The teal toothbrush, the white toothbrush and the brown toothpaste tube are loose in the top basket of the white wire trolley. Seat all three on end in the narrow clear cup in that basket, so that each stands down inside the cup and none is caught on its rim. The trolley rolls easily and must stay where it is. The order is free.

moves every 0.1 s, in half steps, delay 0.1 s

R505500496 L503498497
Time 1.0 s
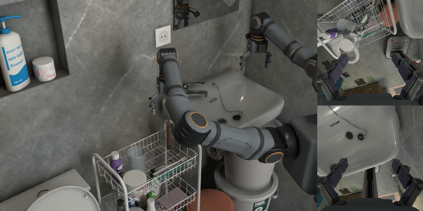C533 R603704641500600500597500524106e650670578 L503704557500600500597500523106e520671480

R505496496 L503496497
R505490496e499496503 L503488497e501488502
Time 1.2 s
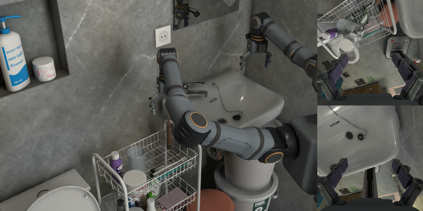C533 R603704641500600500597500524106e650670578 L503704557500600500597500523106e520671480

R505478496e500480500 L502478499e501476502
R505466496e499462498 L504464498e499464503
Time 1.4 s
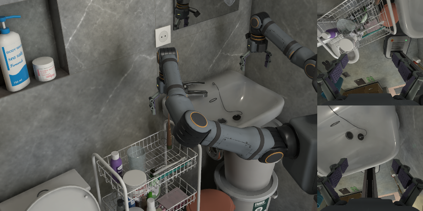C533 R603703641500600500597500524106e649671578 L503703557500600500597500523106e520670480

R505454496e498458501 L503454497e499454503
R505446496e499456503 L503444497e501444502
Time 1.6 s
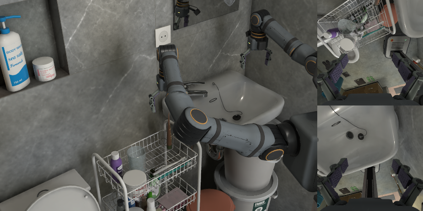C533 R603701641500600500597500523106e650667578 L503701557500600500597500523106e520668480

R505436496e496470511 L503434497e508430503
R505434496e497474512 L504432498e510426502
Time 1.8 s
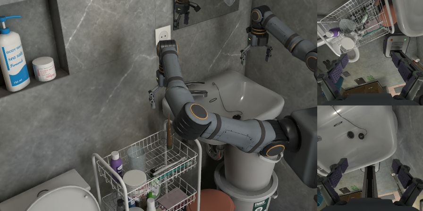C533 R603695641500600500597500524106e649663578 L503695556500600500597500523106e520663480

R505436496e496468511 L504434498e508430503
R505440496e498458505 L504438498e503434503
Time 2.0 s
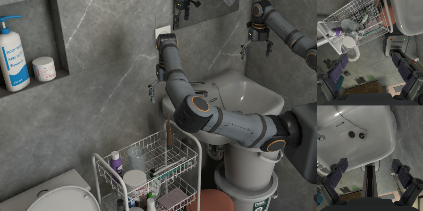C533 R603689641500600500597500523106e649660579 L503689556500600500597500524106e521657480

R505442496e498448501 L501440497e501440502
R504442494e500444500 L501442497e501442502
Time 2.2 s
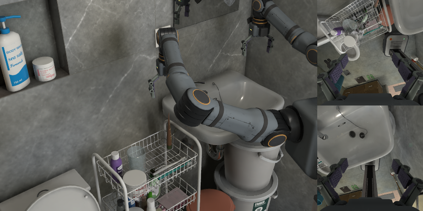C533 R603684641500600500597500523106e649656580 L504684557500600500597500523106e521651480

R504444494e499442498 L503442497e501442502
R505444496e500444500 L504442498e501442502
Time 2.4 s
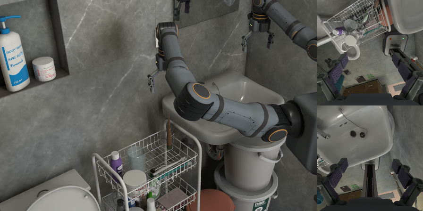C533 R603679641500600500597500523106e649652580 L503679557500600500597500523106e521647480

R505440496e499450503 L504438498e503436503
R505440496e499448503 L504438498e503436503
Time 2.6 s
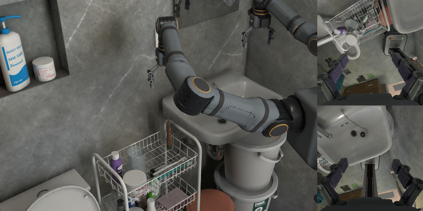C533 R603674641500600500597500524106e649646580 L503674557500600500597500523106e521642480

R505440496e500446500 L503440497e502438504
R505444496e500444500 L503442497e499444503
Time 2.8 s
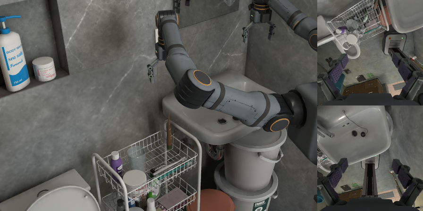C533 R603669641500600500597500523106e649642580 L503669557500600500597500523106e521636480

R505442496e500444500 L503442497e501442502
R505442496e500446500 L503440497e502438504
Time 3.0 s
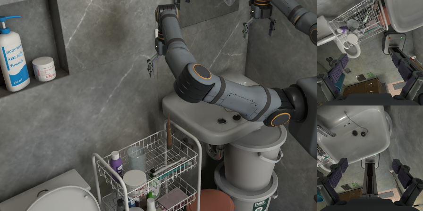C533 R603664641500600500597500523106e649637580 L503664557500600500597500523106e521631480

R505442496e500446500 L504440498e502438504
R507444495e500442500 L504442498e501442502
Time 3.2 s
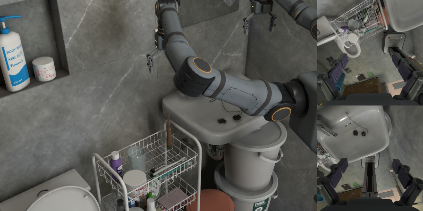C533 R603659641500600500597500524106e649632580 L503659557500600500597500523106e521627480

R507442495e500444500 L504442498e501442502
R507442495e500444500 L503440497e501440502
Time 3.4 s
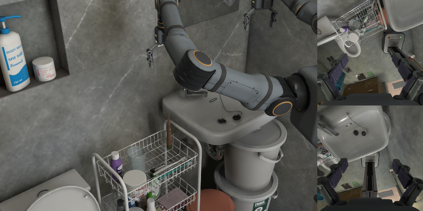C533 R603654641500600500597500524106e649627580 L503654557500600500597500523106e521621480

R505444496e499442498 L503442497e501442502
R505452496e502426490 L503450497e494454502
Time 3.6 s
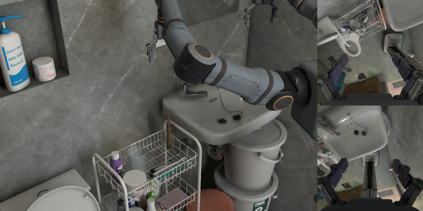C533 R603649641500600500597500524106e649622580 L503649557500600500597500523106e521617480

R504462494e502426488 L503462497e493466503
R506474493e502448490 L503474497e494476502
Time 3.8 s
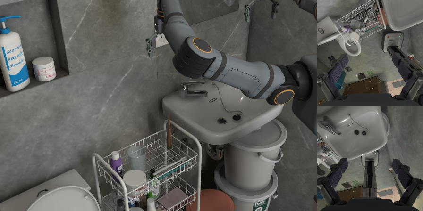C533 R603646641500600500597500524106e649616579 L503646557500600500597500523106e521612480

Re501480497 L503486497
R505494496
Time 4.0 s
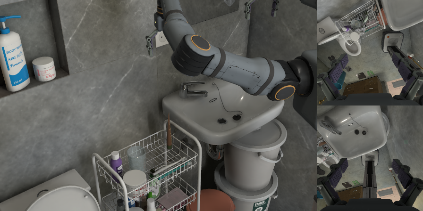C533 R603643641500600500597500524106e649609578 L503643557500600500597500523106e520610480

hold
hold
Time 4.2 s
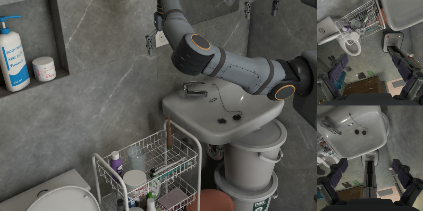C533 R603643641500600500597500524106e649609578 L503643557500600500597500523106e520610480

hold
hold
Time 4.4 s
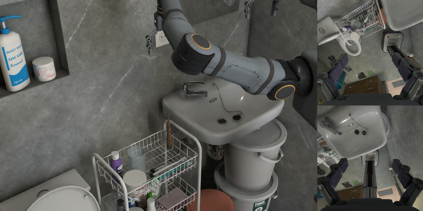C533 R603643642500600500597500523106e649610578 L503643557500600500597500523106e520610480

L504520498498506501484
L503546501494514501468
L501584506489528500500
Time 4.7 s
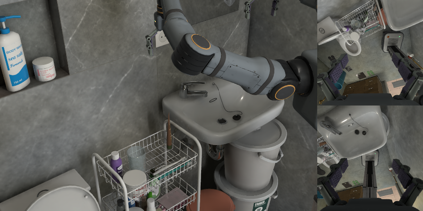C533 R603642641500600500597500523106e649610578 L503643557500600500597500523106e520610480

L498610510487538499460
L497626512487544499464
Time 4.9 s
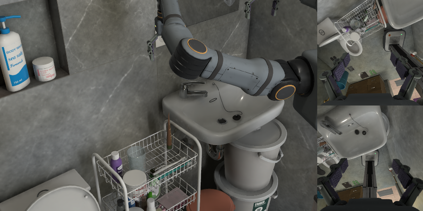C533 R603642641500600500597500524106e649610578 L503649557500600497599501516094e517615482

L498630510488546498461
L499630509490546498500
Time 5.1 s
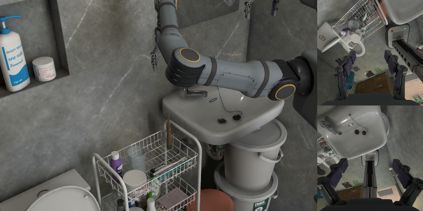C533 R603643641500600500597500524106e649610579 L503660559500600493600500503066e514623484

L504628509492546497475e489554520
L503630507492546497500e498520510
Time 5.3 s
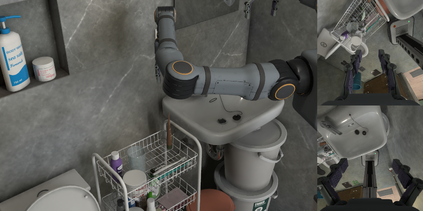C533 R603643642500600500597500524106e649610578 L502672560500599489599499490042e512635487

L501626502495544498487e498516505
L501606502499538498500e500588511
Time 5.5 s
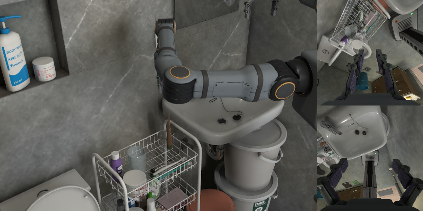C533 R603642641500600500597500524106e649610578 L502684561499599487597498476026e511636488

Re501498497 L499582503499530498500
L502566504502522499500
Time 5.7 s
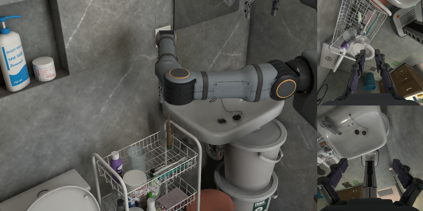C533 R603642641500600500597500524106e649610579 L502694562498599485593496464024e511641489

L503562503500520500500
L505578502500524500500
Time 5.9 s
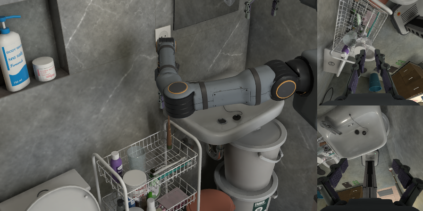C533 R603642641500600500597500523106e649609578 L501701563498599486590495457024e512652490

L507600506500530500500
L506620508499534503500
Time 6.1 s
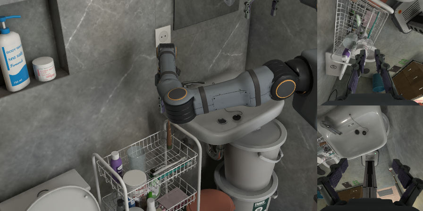C533 R603642641500600500597500524106e649609578 L501707563498599486587495452024e513658490

L506628508499534503500
L508630508498534505500
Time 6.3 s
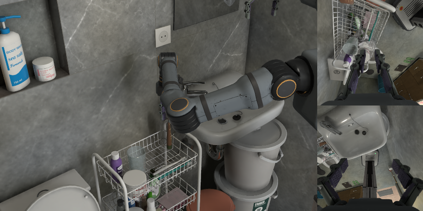C533 R603642641500600500597500524106e649609578 L502717564496599486582495443024e516668491

L509628505499532507500
L512618503498532512500
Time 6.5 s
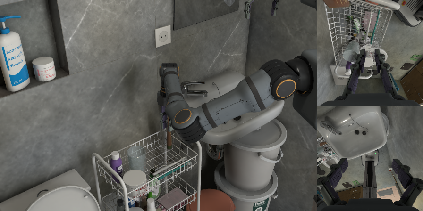C533 R603642641500600500597500523106e649609578 L502728565494599486576495435024e521678493

L512606502499528513500
L510584502499524513500
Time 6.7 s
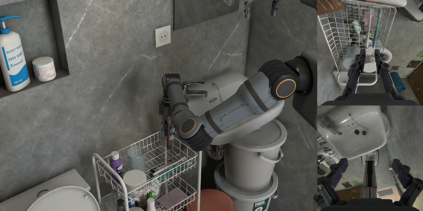C533 R603642641500600500597500524106e649609578 L503740565491599486569496428024e526687494

L507562501500518511500
L504536500
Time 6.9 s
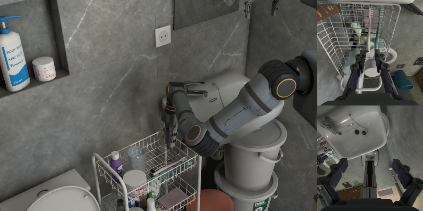C533 R603642641500600500597500523106e649609578 L504748566486598486564498423024e531693494

L502516499500504504500
hold
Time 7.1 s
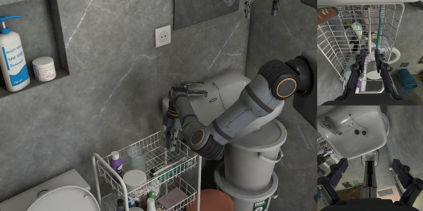C533 R603642641500600500597500523106e649609578 L504752566483598486560499420024e534695494

hold
hold
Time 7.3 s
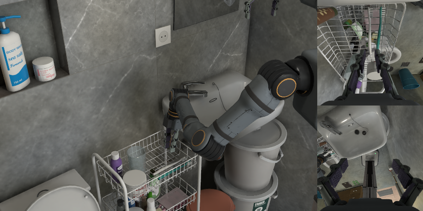C533 R603642641500600500597500524106e649609578 L504753566482597486560500420024e535696495

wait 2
L503496497
L505494496
hold
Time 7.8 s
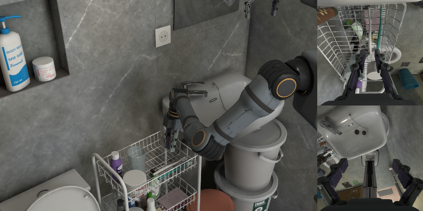C533 R603642641500600500597500524106e649609578 L504753566482597486560500420024e535696495

hold
hold
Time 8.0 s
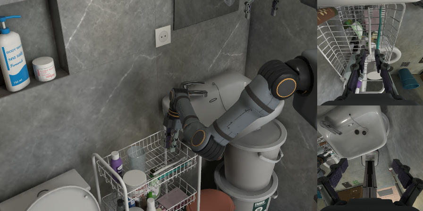C533 R603642641500600500597500524106e649609578 L504753566482597486560500420024e535696494

L508516503505500496496
L516538511509502490500
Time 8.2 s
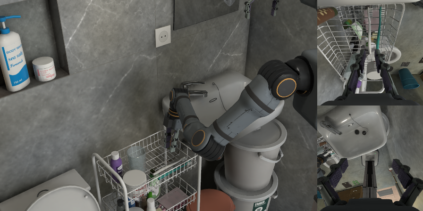C533 R603642641500600500597500524106e649609578 L504753566482597486560500420024e535696494

L527566517514502481500
L532582523517504478500
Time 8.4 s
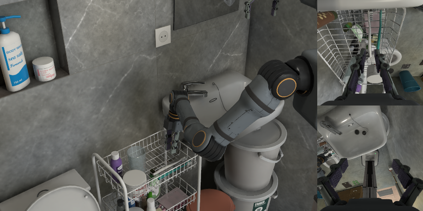C533 R603642641500600500597500524106e649609578 L505757567485598489560500420020e535696494

L528584519516502482500
L520578511510502489500
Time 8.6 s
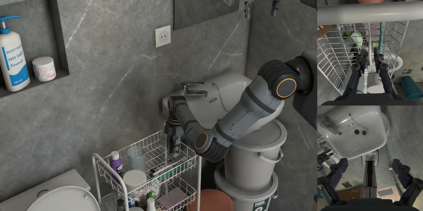C533 R603642641500600500597500524106e649609578 L508764569493600494559499419020e537698495

L510562502
L504546500
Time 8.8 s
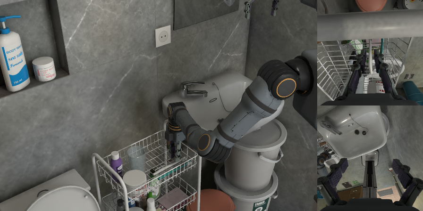C533 R603642641500600500597500524106e649609578 L509771570496600497559500419020e540701496

L504526498
L502510499
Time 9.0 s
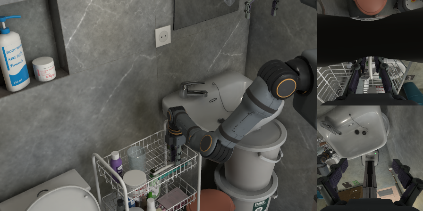C533 R603642641500600500597500523106e649609578 L509775570496600497559500419020e542702497

hold
L502496499500500500480
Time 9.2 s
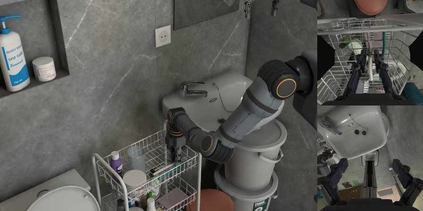C533 R603642641500600500597500523106e649609578 L509776570496600497559500419020e543703498

L502496499
hold
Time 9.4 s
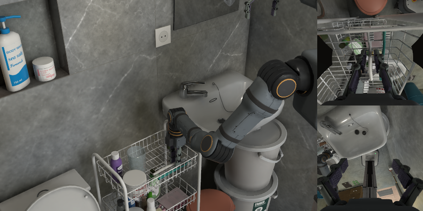C533 R603642641500600500597500523106e649609578 L509776570496600497559500419020e543703498

hold
hold
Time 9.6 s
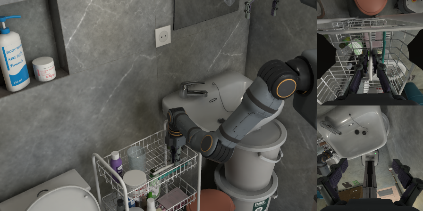C533 R603642641500600500597500524106e649609578 L509776570496600497559500419011e543703498

hold
hold
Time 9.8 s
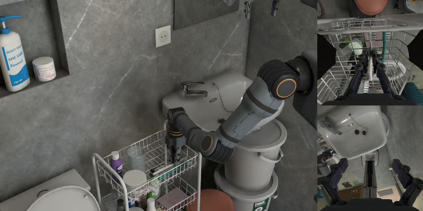C533 R603642641500600500597500524106e649609578 L509776570496600497559500419010e543703498

hold
L494476501507488506500
L485454500514472512500
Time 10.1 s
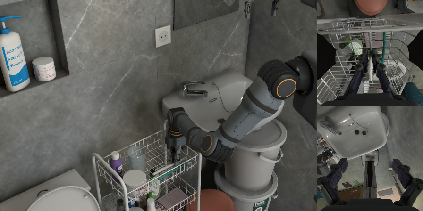C533 R603642641500600500597500524106e649609578 L509776570496600497559500419010e543703498

L470432496518450523500
L459426485521436528500
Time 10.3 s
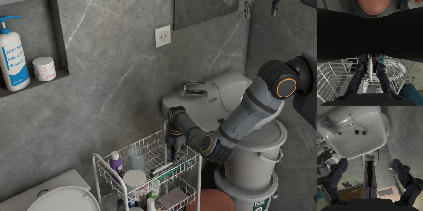C533 R603643641500600500597500524106e649609578 L509775570494600499561502421010e541701495

L449426476522428536500
L441430469522426541500
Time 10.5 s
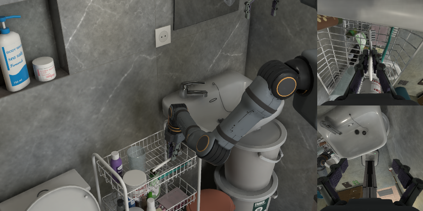C533 R603642641500600500597500524106e649609578 L505767570485599504575514436010e538698490

L437436464523428544500
L435436460524430546500
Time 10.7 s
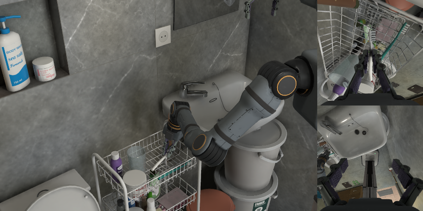C533 R603642641500600500597500524106e649609578 L501763568476597506583523450010e534694485

L437436460528434549500
L440432461532438549500
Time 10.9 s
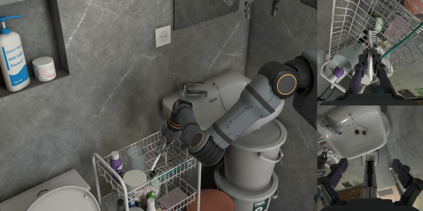C533 R603642641500600500597500524106e649609578 L494756564459591505588541476010e531690482

L442428466537442551500
L446424471542446552500
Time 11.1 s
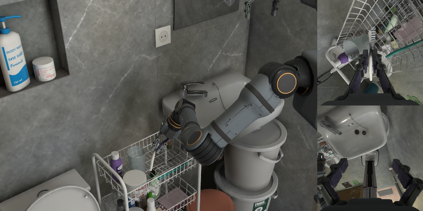C533 R603642641500600500597500524106e649609578 L489751561445584504584555496010e529687479

L451420477548450551500
L456418484554454551500
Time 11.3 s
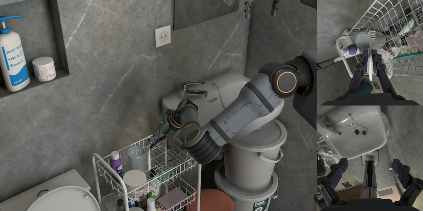C533 R603642641500600500597500524106e649609578 L484744558433574503573566516010e528684477

L460418493562458547500
L464418498569462544500
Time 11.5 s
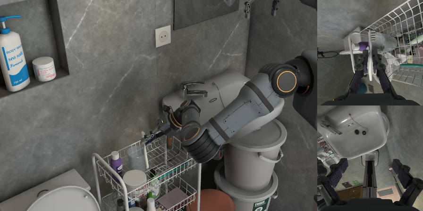C533 R603642641500600500597500524106e649609578 L481739557425565503563571531010e527682476

L467424503578464539500
L470432506584466534500
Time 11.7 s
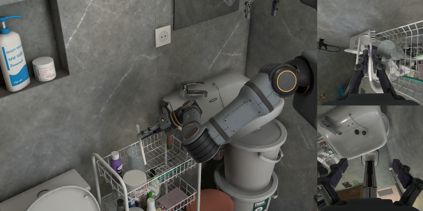C533 R603642641500600500597500524106e649609578 L476731557414551505544570556010e527681475

L468446507590464527500
L468458503592464521500
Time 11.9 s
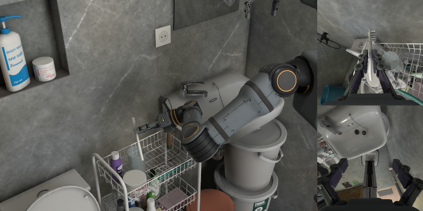C533 R603642641500600500597500524106e649609578 L473725558409540507531557576010e526680475

L473474494590462516500
L481488486584460512500
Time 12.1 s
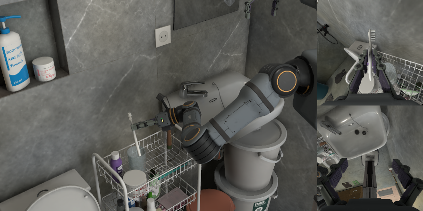C533 R603642641500600500597500524106e649609578 L470721559405531507518536591010e528683476

L491498480567462508500
L499502478547468508500
